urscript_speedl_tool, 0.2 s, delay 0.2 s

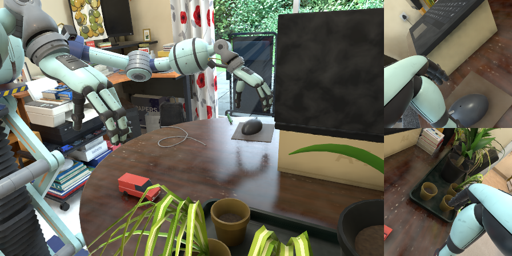R -177 180 448, 0 100 0, 88 0 -47, 96, tips 15 -12 123, 21 106 124, 4 106 125, -13 107 122. L 182 314 894, 6 100 2, -79 3 61, 87, tips 15 4 124, 21 -98 126, 4 -98 125, -12 -98 122. Camera 405, -3 39 92, 100 7 0

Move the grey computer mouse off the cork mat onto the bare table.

speedl(in_tool([0.000, 0.000, 0.000, 0.00, 0.00, 0.00]), a=5) # right
rq_move(0) # right
set_thumb([0.000, 0.000, 0.000]) # right
set_index([0.000, 0.000, 0.000]) # right
set_middle([0.000, 0.000, 0.000]) # right
set_ring([0.000, 0.000, 0.000]) # right
speedl(in_tool([0.010, 0.005, 0.115, 0.01, 0.00, 0.16]), a=5) # left
rq_move(80) # left
set_thumb([0.001, -0.037, 0.000]) # left
set_index([0.000, 0.031, 0.000]) # left
set_middle([0.000, 0.033, 0.000]) # left
set_ring([0.000, 0.034, 0.000]) # left
